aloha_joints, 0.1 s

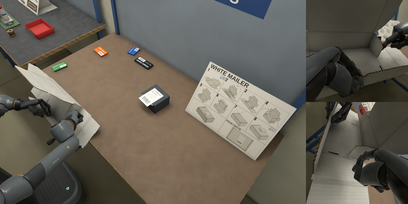R joints -14 61 -27 108 -89 24 97, 404 -200 913, 37 1 -93, 33 93 15, 0, tips 36 77 94, 30 111 120, 6 41 64, -13 38 59. L joints -38 19 -41 109 1 2 35, 310 4 877, 23 -70 -68, -95 -1 -32, 0, tips 16 -35 123, 23 -47 124, 6 -51 124, -13 -51 118. Torso joints 816. Base. Camera 284 -877 1811, 42 46 -78, 74 -68 0
[-0.671, 0.334, -0.724, 1.906, 0.015, 0.030, 0.606, 0.00, 0.016, -0.035, 0.123, 0.023, -0.047, 0.124, 0.006, -0.051, 0.124, -0.013, -0.051, 0.118, -0.248, 1.064, -0.464, 1.878, -1.559, 0.418, 1.693, 0.00, 0.036, 0.077, 0.094, 0.030, 0.111, 0.120, 0.006, 0.041, 0.064, -0.013, 0.038, 0.059, 0.816, 0.000, 0.000, 0.000]

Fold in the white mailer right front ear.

[-0.666, 0.335, -0.725, 1.905, 0.017, 0.025, 0.608, 0.00, 0.023, -0.069, 0.106, 0.021, -0.024, 0.110, 0.006, -0.049, 0.123, -0.013, -0.049, 0.117, -0.246, 1.062, -0.464, 1.874, -1.560, 0.419, 1.694, 0.00, 0.036, 0.077, 0.094, 0.030, 0.110, 0.121, 0.006, 0.041, 0.064, -0.013, 0.038, 0.059, 0.816, 0.000, 0.000, 0.000]
